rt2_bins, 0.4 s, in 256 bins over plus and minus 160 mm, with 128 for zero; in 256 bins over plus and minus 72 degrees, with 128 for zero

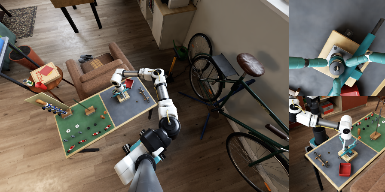R 586 -185 75, 0 0 -100, 99 -13 0, 39, tips 0 -26 168, 22 13 168, -22 13 167. Camera 37 -46 1166, 32 -26 -91, -63 -78 0

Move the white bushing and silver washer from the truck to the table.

0 128 128 123 128 128 128 198 128 128 128 128 128 128 128 128 128
